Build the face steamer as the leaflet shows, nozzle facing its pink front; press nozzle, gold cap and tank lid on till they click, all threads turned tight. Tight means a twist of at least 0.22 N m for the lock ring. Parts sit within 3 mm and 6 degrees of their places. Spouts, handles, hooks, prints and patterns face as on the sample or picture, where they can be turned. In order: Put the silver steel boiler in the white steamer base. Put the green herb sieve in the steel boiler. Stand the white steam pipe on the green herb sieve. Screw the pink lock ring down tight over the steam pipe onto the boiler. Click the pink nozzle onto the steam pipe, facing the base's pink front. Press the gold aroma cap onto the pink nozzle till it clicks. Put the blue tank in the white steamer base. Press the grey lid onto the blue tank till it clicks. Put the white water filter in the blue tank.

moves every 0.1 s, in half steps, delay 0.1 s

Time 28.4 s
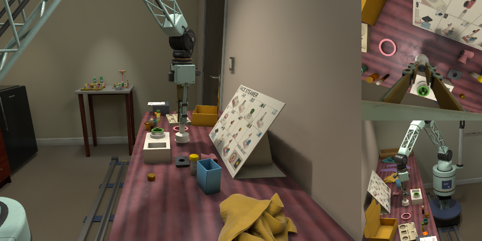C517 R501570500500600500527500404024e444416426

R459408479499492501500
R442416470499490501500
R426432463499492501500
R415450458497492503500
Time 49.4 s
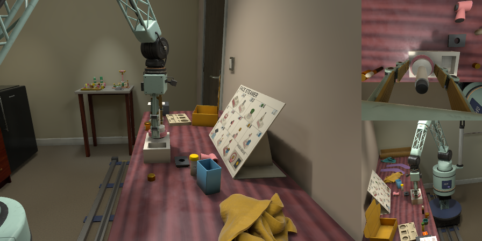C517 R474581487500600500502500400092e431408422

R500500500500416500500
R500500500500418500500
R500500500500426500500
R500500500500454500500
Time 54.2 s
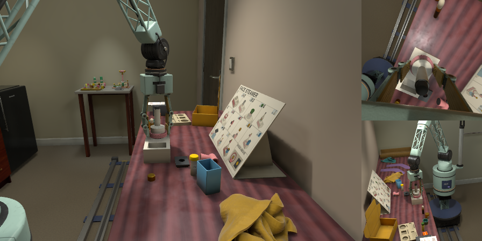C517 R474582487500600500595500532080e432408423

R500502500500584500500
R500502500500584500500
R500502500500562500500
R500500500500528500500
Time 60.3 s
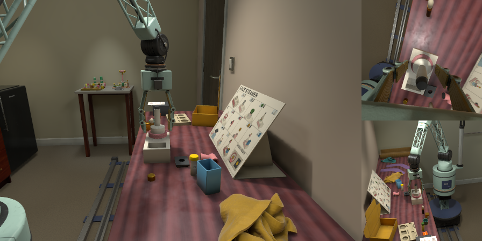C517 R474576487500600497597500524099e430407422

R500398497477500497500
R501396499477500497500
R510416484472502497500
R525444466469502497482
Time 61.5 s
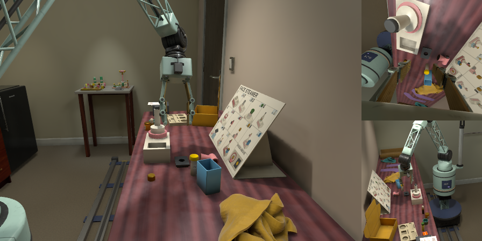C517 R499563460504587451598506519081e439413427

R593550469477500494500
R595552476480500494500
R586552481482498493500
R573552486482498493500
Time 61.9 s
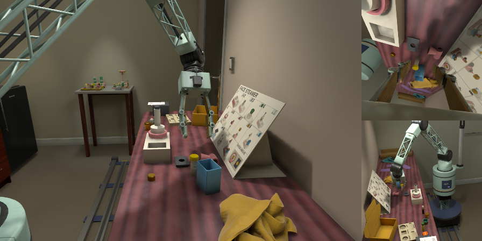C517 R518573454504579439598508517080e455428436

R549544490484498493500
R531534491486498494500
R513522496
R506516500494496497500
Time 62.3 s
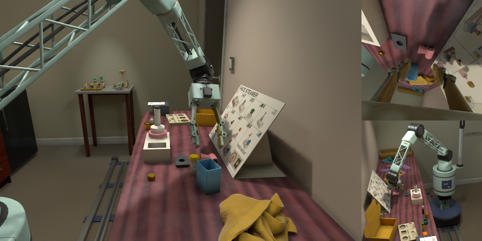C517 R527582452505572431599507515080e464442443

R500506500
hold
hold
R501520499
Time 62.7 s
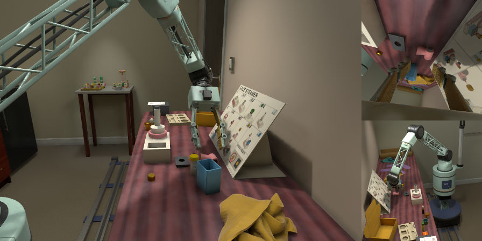C517 R527583452507571430598507517080e465444445

R501538499499500499500
R501550499
R500546500
R500534500
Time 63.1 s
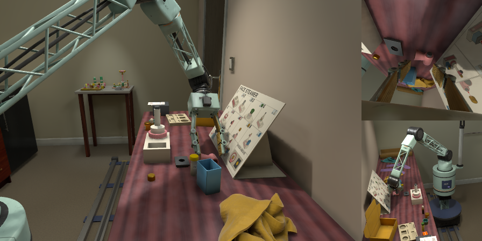C517 R528592452507570429598506517080e467449448

R500524500
R500514500
R500510500
hold
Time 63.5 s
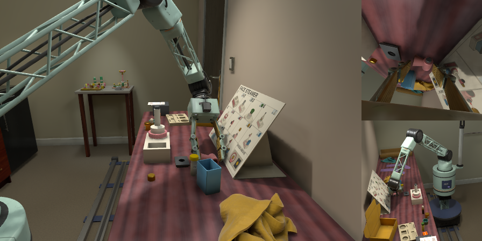C517 R527596452508570429598506517080e468452449

hold
hold
R500500500500500500460
R500500500500500500460
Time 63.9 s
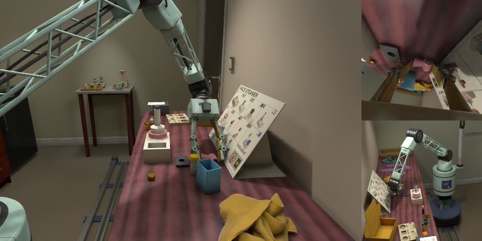C517 R527596452508570429598506517079e468452449

R501500501500500500460
R500500500500500500460
R500500500500500500490
R500500500500500500490
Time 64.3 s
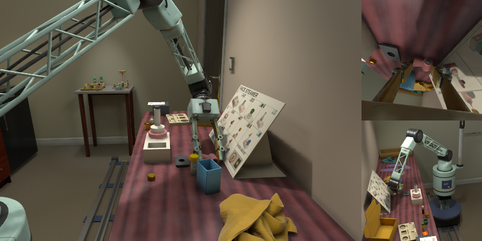C517 R527596452508570429598506517064e468452449

R500500500500500500490
hold
R500500500
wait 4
R500486500506500500500
R499472501511502500500
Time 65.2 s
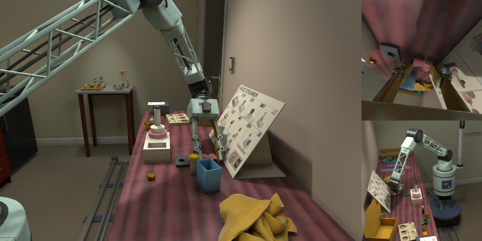C517 R528596452508570429598506517064e468452449

R493464504521502501500
R486468509531502503500
R473462513537502503500
R465454518542504503500
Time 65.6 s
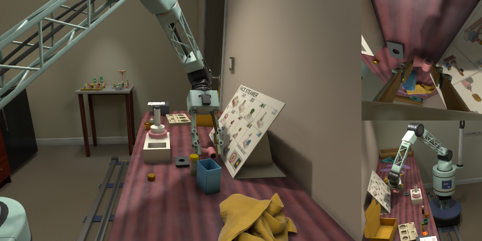C517 R525589453507581441599504517064e465440441

R453442524541504504500
R444434528541504504500
R434430536540504506500
R428426538537504506500
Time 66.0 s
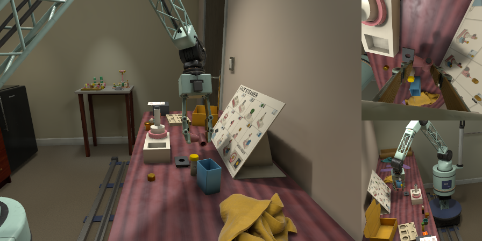C517 R513575460506595470599498516064e449415421

R427428540535504507500
R427430537534504508500
R431434536535502507500
R432436534538502507500
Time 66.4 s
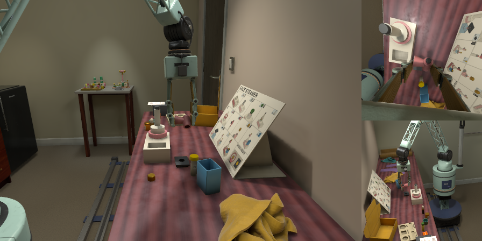C517 R500562467504599491599497513064e438403409

R431436536540502508500
R429438537540502508500
R432446537540502508500
R438456534540502508500
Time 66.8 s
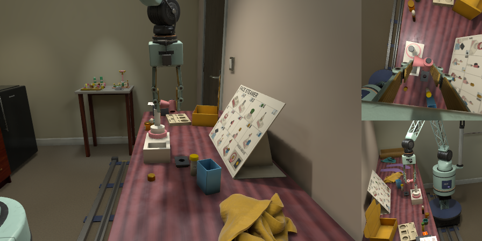C517 R485549475502598517599496511064e424392393

R451468527540502508500
R460480520537502508500
R468490516531500508500
R476496513527500507500
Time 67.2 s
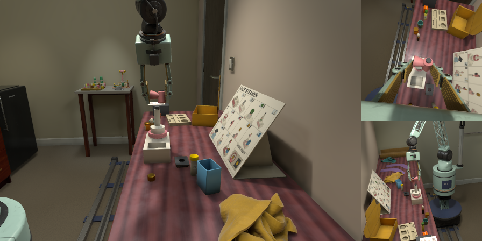C517 R475543480499591542600497508064e416387382

R480502511527500507500
R484506510527500504500
R489512509527502504500
R492514506524502504500
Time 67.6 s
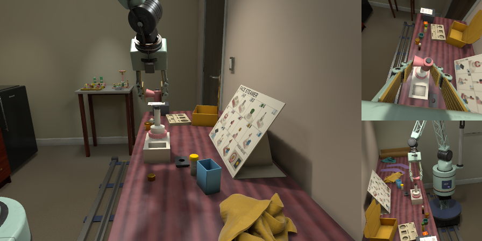C517 R471544482497580560600499507064e417387379

R496516504521500504500
R497514503517500503500
R500512503511500503500
R500506500507500501500
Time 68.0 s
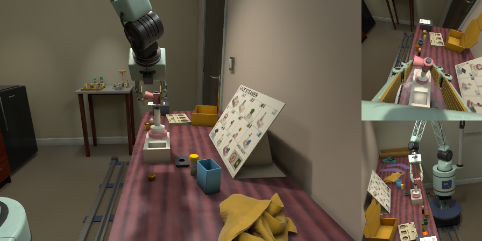C517 R470547483496572569600500506064e422388380

R500504500
hold
hold
hold
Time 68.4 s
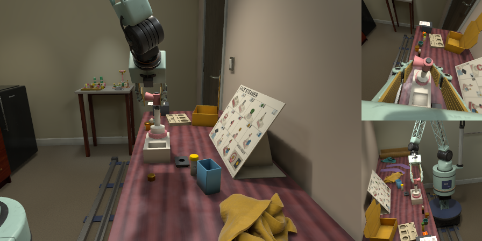C517 R470547483496571571600500506064e424389381

hold
R500504500
R501508501499500499500
R501512501
R500510500
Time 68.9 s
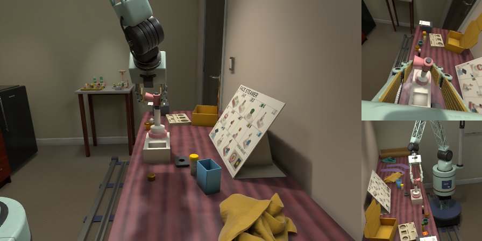C517 R470548483496571570600499506064e424389382

R500510500
R500510500
R500512500
R499514499
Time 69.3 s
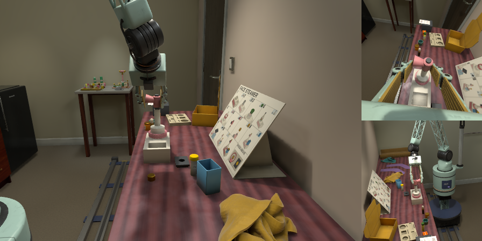C517 R471550483497571571600499506064e426390383

R500516500
R500518500
R500520500
R500522500
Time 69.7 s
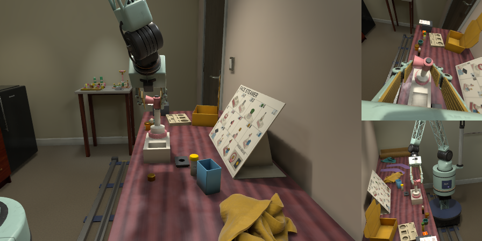C517 R470551483497570571600498506064e427391384

R500526500
R500528500
R500522500
hold
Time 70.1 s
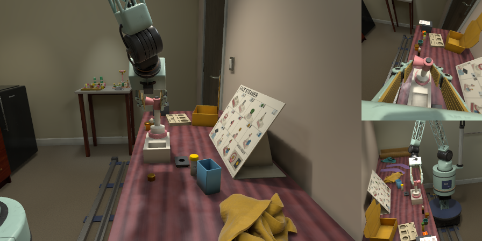C517 R470553483497569572600498506064e429391385

hold
R500510500
R500502500493500501519
R500500500
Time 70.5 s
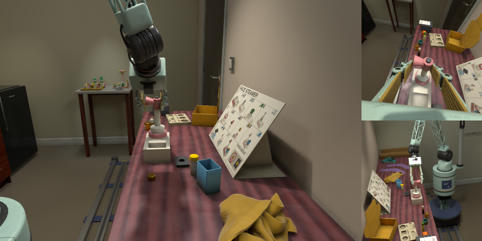C517 R470553483496570572600499506064e428391385

hold
hold
R500496500
R500476500
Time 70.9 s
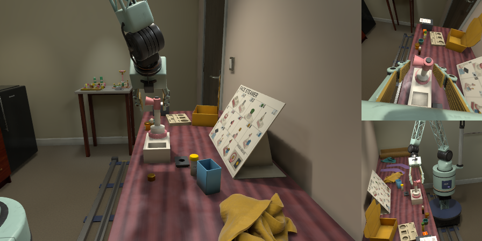C517 R471553483496571570600499506084e427391384

R499456499
R499444490493494493500
R501446482486488489466
R504472456477484486500
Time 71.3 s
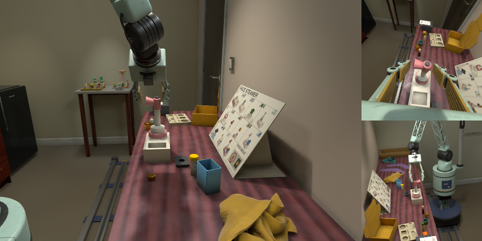C517 R470545482496573569600498508084e421388379

R508506429476482485500
R510534411474482483500
R507550402475482486500
R507558402473480487500
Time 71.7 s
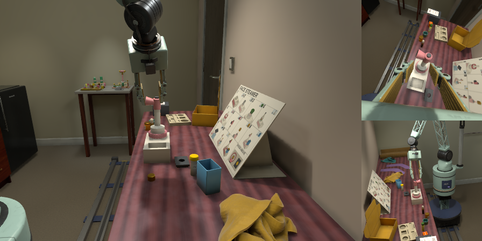C517 R471544469497583556597489521051e414385372

R508560401470480487500
R507558400469478489500
R507560400469478489500
R508562401470478490500
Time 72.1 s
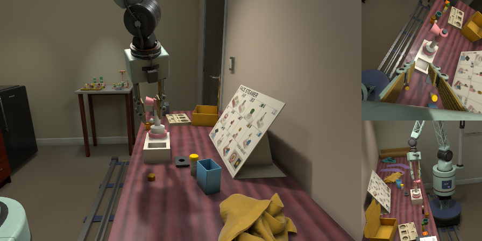C517 R473555449498591541592485538050e416385371

R505562404469478492500
R505572412466478492500
R503582429466476492500
R501590453467476493500
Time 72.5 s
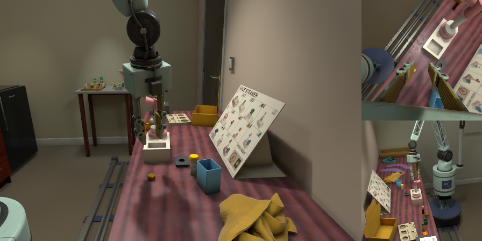C517 R475570427499598520582489556050e425388376

R500590475470480496500
R497574489477484497500
R499554496484490499500
R497530497490494499500
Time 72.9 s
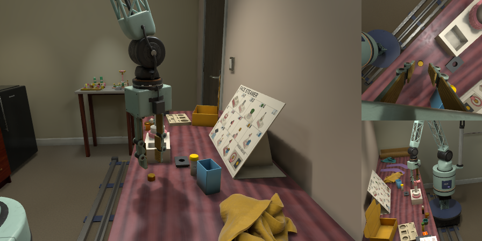C517 R475585423499600505574497568050e435394387

R500520500494496497500
R499510499
R499504499
hold
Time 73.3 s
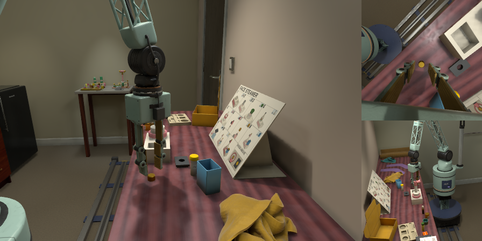C517 R475590423500600500571500570050e438397393

hold
R500518500
R499532499499500501500
R501534499
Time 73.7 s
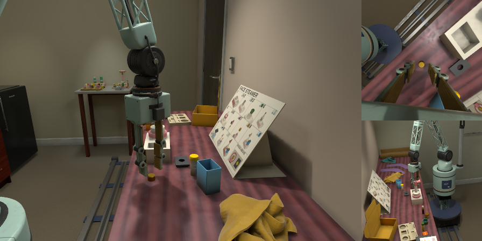C517 R475591422501600500571499570050e439398393

R500522500
R500514500
R500510500
hold
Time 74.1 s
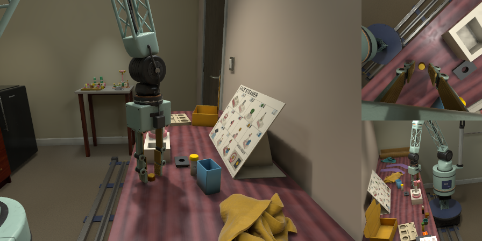C517 R475597422500600499571501570050e444401397

hold
R500500500
R500500500500500500460
R500500500500500500460
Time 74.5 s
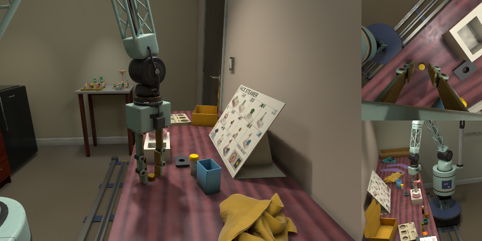C517 R475597422500600500571500570050e444401398

R500500500500500500460
R500500500500500500465
hold
hold
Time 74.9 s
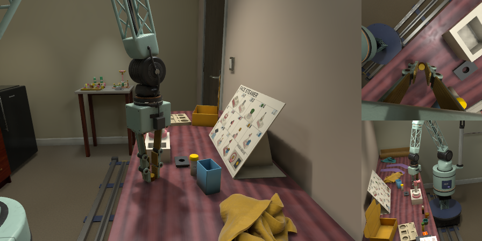C517 R475597422500600500571500570025e444401398

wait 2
R500480503
R500456508
R499428521
R500416537
